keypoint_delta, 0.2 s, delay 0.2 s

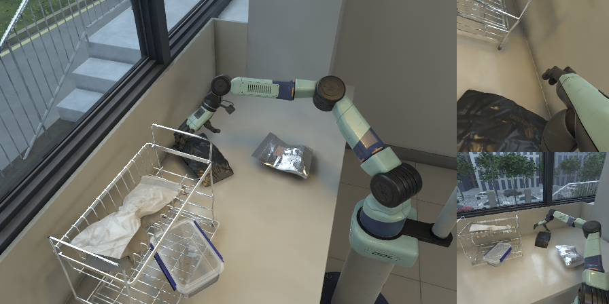R -119 952 1109, 0 100 0, -85 0 -53, 96, tips 15 -36 106, 21 130 107, 4 131 108, -13 131 104, -31 125 83. Camera 1892, -1 67 74, 100 1 0

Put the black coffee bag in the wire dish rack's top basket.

R509550514500500500501500499t500500500i500500500m500500500r500500500l500500500
